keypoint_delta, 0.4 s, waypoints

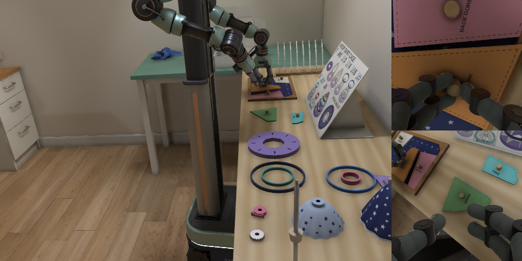R 186 485 1466, 38 76 52, 48 31 -82, 23, tips 0 -21 146, 12 19 147, -12 19 147. L 277 642 1850, -1 100 1, -100 0 -7, 4, tips 0 11 146, 12 -12 147, -12 -8 147. Base. Camera 1469, -4 43 90, 100 10 0

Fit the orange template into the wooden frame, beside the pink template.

R500500500497499504501501496t500500500i500501500m500501500 L492509496516500500507498500t500496498i500505498m500501500 B500500500
